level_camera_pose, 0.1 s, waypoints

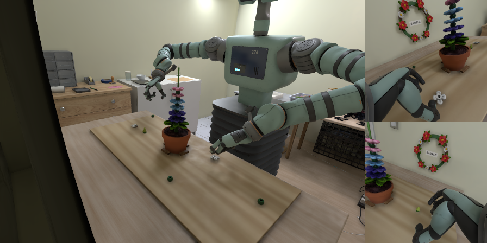R -104 251 863, 32 87 -38, -77 0 -64, 33, tips 12 8 92, 13 71 93, 5 37 62. L 142 334 574, -25 86 44, 87 0 49, 28, tips 13 -12 91, 13 -67 92, 5 -37 62. Camera 1207, 2 37 93, 100 -5 0
R474563466532587462423500436033t500500500i500500500m500500500 L535583393475586544587500549028t500500500i500500500m500500500

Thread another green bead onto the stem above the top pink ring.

R472566471531587462422500437033t500501500m500500499 L535583393476587544588501548028m500500499
